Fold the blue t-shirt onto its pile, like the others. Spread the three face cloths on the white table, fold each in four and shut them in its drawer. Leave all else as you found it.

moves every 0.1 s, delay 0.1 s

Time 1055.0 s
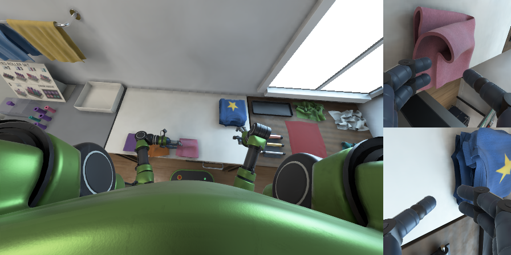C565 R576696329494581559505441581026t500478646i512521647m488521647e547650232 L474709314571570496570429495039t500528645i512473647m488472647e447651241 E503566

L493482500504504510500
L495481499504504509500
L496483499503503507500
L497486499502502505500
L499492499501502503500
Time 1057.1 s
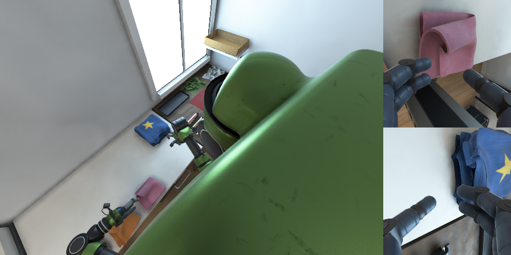C557 R455698348446581523431441543026t500478646i512521647m488521647e527652275 L418702248531581550550441564039t500528645i512473647m488472647e475652191 E441558

E411489
E444493
hold
hold
hold
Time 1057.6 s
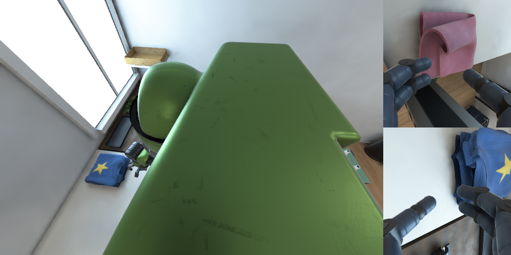C554 R409699315441581496419441507026t500478646i512521647m488521647e506653283 L421703209506581559516441579039t500528645i512473647m488472647e497653184 E415555

hold
hold
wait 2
E509501
E530504
E559508
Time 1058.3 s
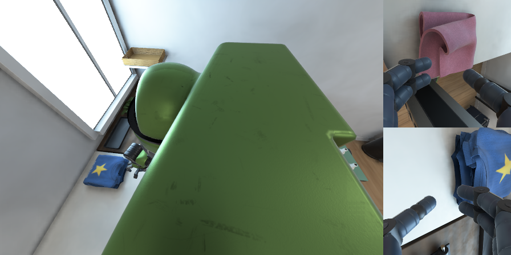C554 R410699316441581497419441508026t500478646i512521647m488521647e506653283 L421703210506581559517441579039t500528645i512473647m488472647e497653184 E415555

E590512
E618516
E639518
E652520
E657521
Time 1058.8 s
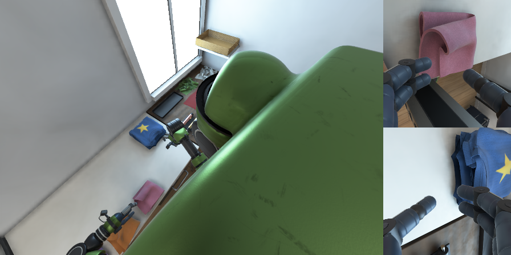C558 R468698352448581529436441550026t500478646i512521647m488521647e531652272 L420702257537581546557441558039t500528645i512473647m488472647e470652194 E448559

E653521
E639519
E618516
E589512
E556507
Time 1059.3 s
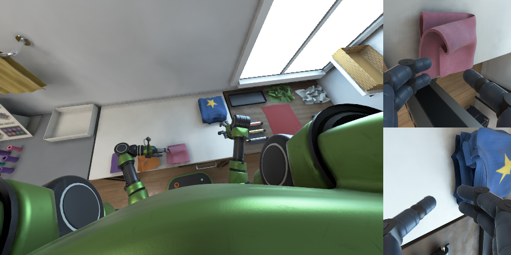C564 R557696342483581557489441580026t500478646i512521647m488521647e547651241 L457701307558581508581441502039t500528645i512473647m488472647e449651227 E492565

hold
hold
hold
hold
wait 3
B496499500
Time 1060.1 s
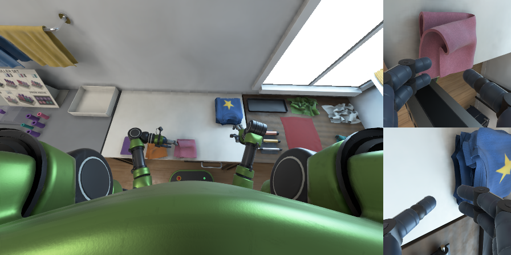C565 R571696333491581559501441581026t500478646i512521647m488521647e547650234 L467700313559581499580441491039t500528645i512473647m488472647e448651235 E500566

B487496500
B476492500
L501498495 B465488500
B455486499
B447483499
